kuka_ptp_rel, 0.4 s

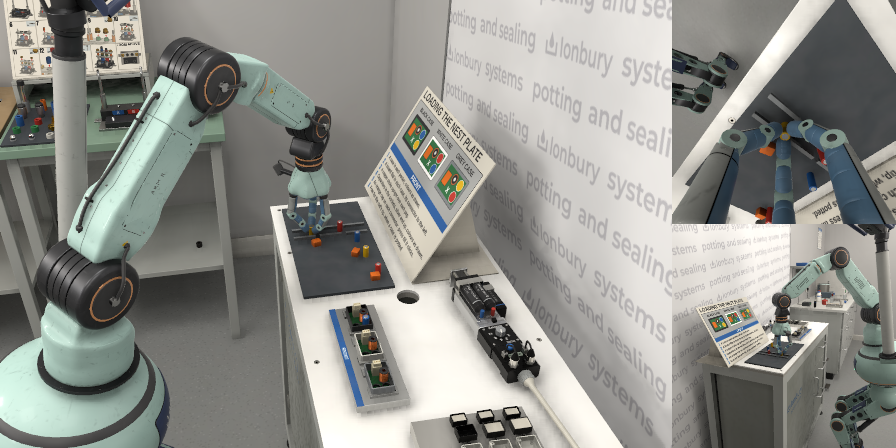R joints -41 28 94 -9 51 35, 378 344 36, 0 0 -100, 98 20 0, 9, tips 0 -11 147, 11 6 147, -12 7 147. Torso joints 200. Base. Camera 185 -920 845, 17 83 -53, 98 -20 0

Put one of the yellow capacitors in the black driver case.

PTP_REL {A1 -0.07, A2 -0.45, A3 -0.16, A4 0.07, A5 0.60, A6 -0.05}
GRIP(0.0)
SET_index({index_x -0.9, index_y -0.6, index_z 0.5})
SET_middle({middle_x 0.7, middle_y 0.3, middle_z 1.1})
